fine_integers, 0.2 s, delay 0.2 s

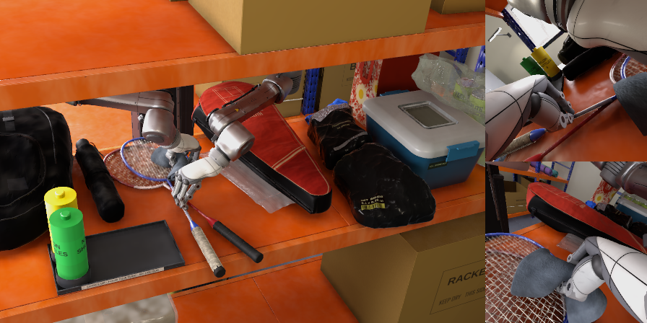R 511 -170 34, -22 -3 -98, -17 98 0, 12, tips 15 28 135, 26 55 136, 7 57 138, -11 54 131. L 680 -232 30, 1 -28 -96, -10 95 -28, 0, tips 18 -45 133, 24 -55 135, 7 -55 136, -11 -54 131. Base. Camera 1938 -735 1064, -73 40 -55, 45 89 5
51150,-17018,3371,2564,-29084,221,1167,1480,2804,13474,2647,5529,13610,736,5653,13828,-1061,5417,13102,67993,-23242,3041,-1642,31057,-4434,0,1767,-4455,13282,2442,-5494,13542,705,-5479,13573,-1123,-5377,13052,0,0,0

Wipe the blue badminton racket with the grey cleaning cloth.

46565,-14028,3014,3396,-28295,552,0,2179,7998,10978,1727,2706,12110,486,3681,12701,-1064,4875,12844,67950,-23194,2375,-1659,31116,-4372,0,1704,-4690,13206,2353,-5104,13395,628,-4980,13414,-1121,-5315,13074,3,1,-6
